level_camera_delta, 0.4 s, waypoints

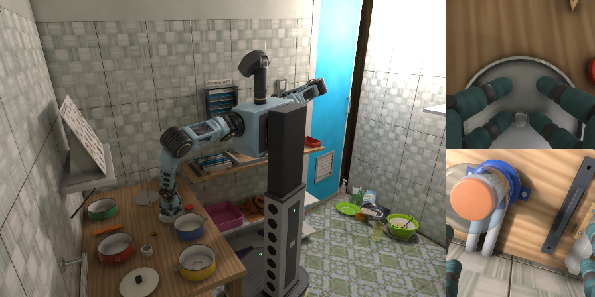R 346 589 1819, 0 100 0, -71 0 -70, 112, tips 19 -66 131, 19 66 131, -19 66 131, -19 -66 131. L -301 784 1162, -12 87 49, 97 0 25, 19, tips 19 21 129, 19 -14 127, -19 -15 130, -19 16 129. Base. Camera 817, -2 37 93, 100 5 0

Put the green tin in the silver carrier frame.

R501500500500500500500t500500500i500500500m500500500r500500500 L492460478494511498538t500515502i500477503m500481501r500518501 B500500500
